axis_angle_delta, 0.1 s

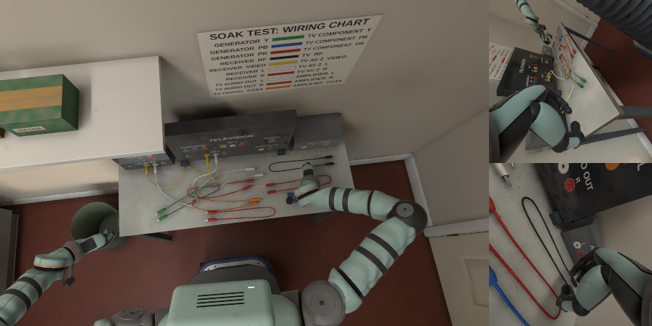R 479 -342 54, -1 -40 -92, 100 -2 0, 10, tips 14 24 91, 15 55 92, 5 37 62. L 346 396 127, 39 13 -91, -30 95 0, 8, tips 15 -24 91, 15 -54 92, 6 -36 62. Base. Camera 224 -58 1218, 28 -4 -96, -12 -99 0

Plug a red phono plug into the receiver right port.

right position: 0.0 0.2 0.1; rotation: -1.00 0.00 0.04 0.1; gripper: 1.0; thumb: 0.0 0.0 0.0; index: 0.0 0.0 0.0; middle: 0.0 0.0 0.0
left position: 0.0 0.2 -0.1; rotation: -1.00 0.06 -0.01 0.2; gripper: 0.9; thumb: 0.0 0.0 0.0; index: 0.0 0.1 0.0; middle: 0.0 0.0 0.0
base: -0.1 3.1 0.0
